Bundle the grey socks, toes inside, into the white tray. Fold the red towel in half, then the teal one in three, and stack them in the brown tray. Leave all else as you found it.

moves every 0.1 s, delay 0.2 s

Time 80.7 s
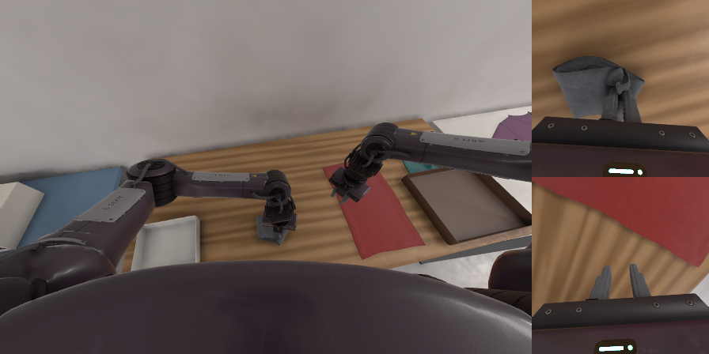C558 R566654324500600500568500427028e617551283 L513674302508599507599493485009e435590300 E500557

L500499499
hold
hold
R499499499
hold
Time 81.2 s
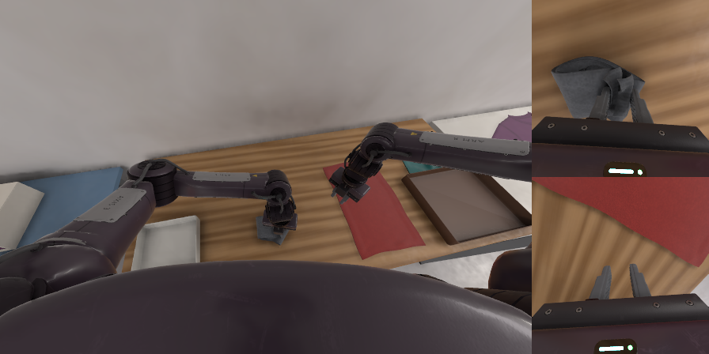C558 R566654324500600500568500427028e617551283 L514674302508599507599493485030e436590300 E500557

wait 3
R498499499
R497498499 L498499499
hold
hold
L499500499
hold
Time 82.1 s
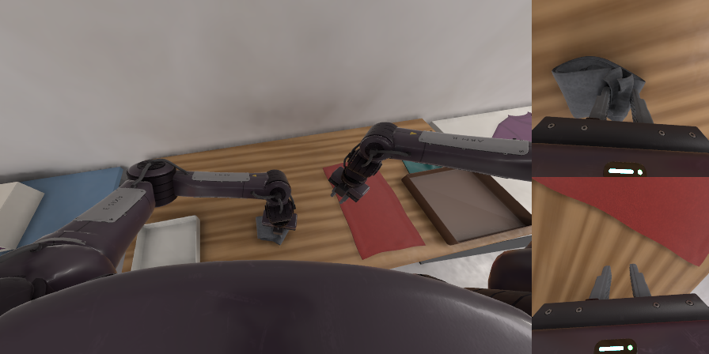C558 R566654325500600500568500427028e617551283 L513674302508599507599493485030e436590300 E500557

L502492498500502499500
L506477498500507497500
L506473498500511497506e499483509
L502481498501515499500e501477512
L499490498501517500513e501480510
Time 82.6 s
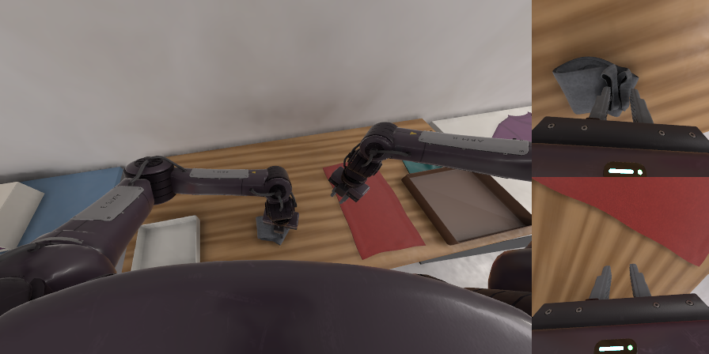C558 R566654325500600500568500427028e617551283 L515668302511599506597491478030e435589301 E500557

L497496499500518501500
L495499500500518502512
L494500500501517502500
L494500499501517501507e500491503
L495500498501517501500e503484506
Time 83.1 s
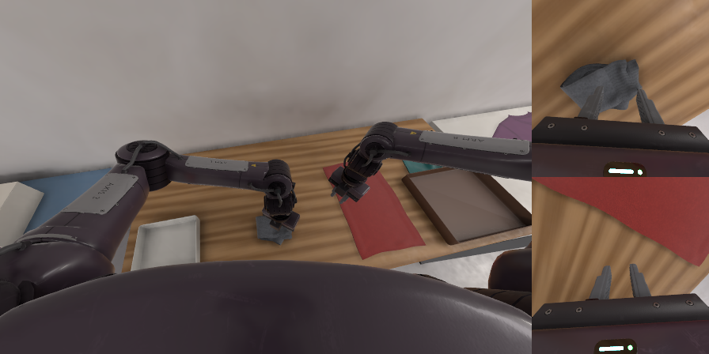C558 R566653325500600500568500427028e617551283 L515664302511599504585492448050e435580305 E500557

L495499499501517502507e504484506
L495500499500518502500e503489504
L495500499500518502507e502491503
L495500499501517501500
L496499500501517501507
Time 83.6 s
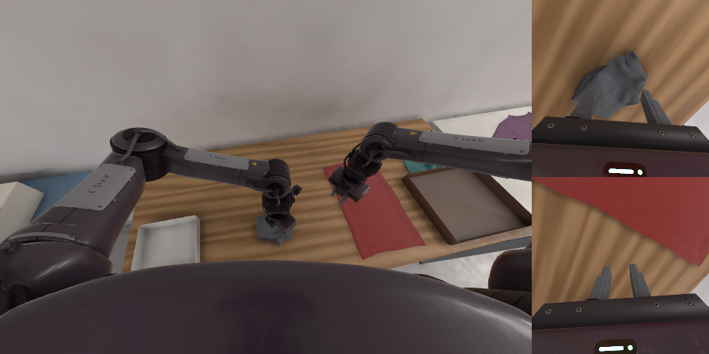C558 R566653325500600500568500427028e617551283 L512664302509600501563495423070e436573308 E500557

L495500499501517502500
L495500499501518502507
L495500499500518502500
L494499500500517502507
L494500500501517501500
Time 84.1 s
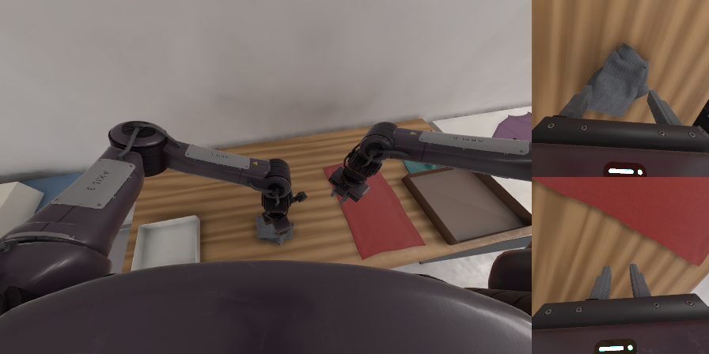C558 R566653325500600500568500427028e617551283 L510665302506600500537498407085e437570309 E500557

L495500499501517501507
L495499499501517502500
L495499499501517502507
L495500499501517502500e504492502
L495500499501516501504e504490502
